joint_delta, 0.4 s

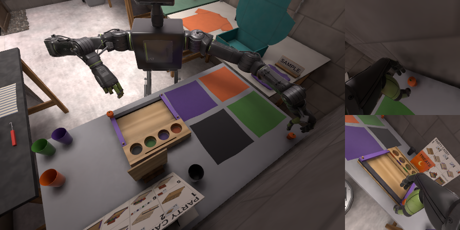R joints 102 72 -75 128 101 -73 14, 372 -203 153, 0 0 -100, 71 71 0, 56, tips 15 11 124, 23 82 125, 6 82 125, -10 40 66, -21 39 59. L joints 82 60 -65 51 38 -81 71, 547 676 72, 12 7 -99, -15 -99 -9, 47, tips 15 -16 124, 24 -78 125, 6 -78 125, -10 -40 66, -21 -39 60. Torso joints 241. Base. Camera 899 59 725, -56 2 -83, 2 100 1

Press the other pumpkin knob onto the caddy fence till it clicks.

Rt500500500i500500500m500500500r500500500l500500500 L494493500489499510502501t500500500i500500500m500500500r500500500l500501500 B500500500
